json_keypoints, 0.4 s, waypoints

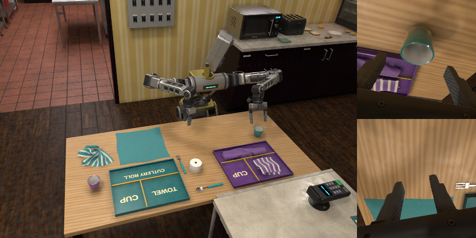R 409 -281 157, 0 0 -100, 99 17 0, 40. L 460 207 109, 43 -1 -90, 5 100 2, 90. Base. Camera 1708 -798 1178, -77 27 -58, 30 95 4
{"right": {"points": [408.5, -280.5, 277.3, 379.0, -285.8, 157.3, 438.1, -275.8, 157.3]}, "left": {"points": [408.8, 208.0, 217.7, 463.0, 262.3, 110.2, 457.9, 152.5, 108.4]}, "base": [0.0, 0.0, 0.000]}

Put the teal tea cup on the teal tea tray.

{"left": {"points": [404.3, 211.2, 217.2, 455.8, 265.1, 108.3, 454.6, 155.2, 108.9]}, "base": [0.0, -0.1, 0.000]}
